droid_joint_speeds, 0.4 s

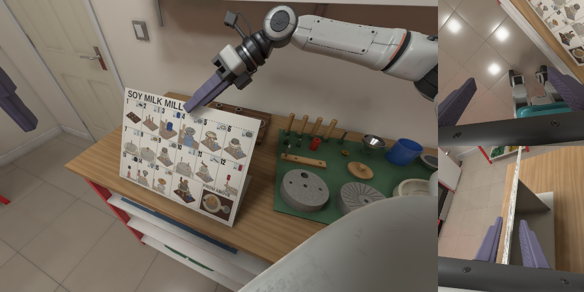R joints 111 65 -101 100 128 -55 3, 525 -184 258, 31 68 -66, 50 -71 -50, 30. L joints 146 27 -116 86 -42 98 -129, 416 145 374, 0 0 -100, 0 -100 0, 128. Torso joints 401. Base. Head -30 43. Camera 142 -41 495, 63 -37 -68, -50 -87 0

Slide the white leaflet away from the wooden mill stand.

[0.16, 0.18, -0.08, -0.14, -0.13, -0.32, -0.29, 0.68, -0.01, -0.01, 0.00, -0.01, 0.00, 0.00, 0.00, 0.00, 0.000, 0.000, 0.000, 0.000, 0.00, 0.00]
